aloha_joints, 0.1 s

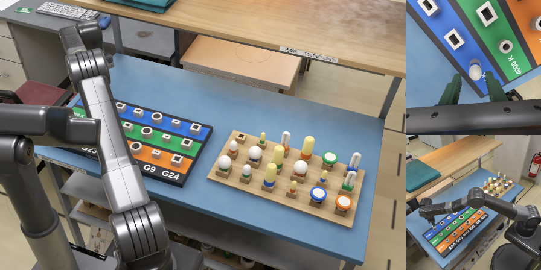R joints -44 69 30 0 81 165, 632 465 982, 0 0 -100, -86 51 0, 40. Torso joints 527. Base. Camera -411 -335 1997, 66 25 -71, 36 -93 1
[-0.769, 1.199, 0.521, 0.002, 1.419, 2.875, 0.36, 0.527, 0.000, 0.000, 0.000]

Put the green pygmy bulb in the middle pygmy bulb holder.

[-0.732, 1.072, 0.705, 0.002, 1.363, 2.672, 0.36, 0.527, 0.000, 0.000, 0.000]
